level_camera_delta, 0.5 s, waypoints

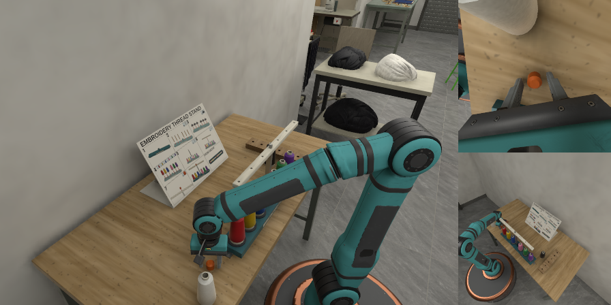R -56 863 610, 0 100 0, -100 0 4, 48. Base. Camera 883, 0 57 82, 100 -1 0

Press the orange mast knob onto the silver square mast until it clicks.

R500502500500500500460 B500500500
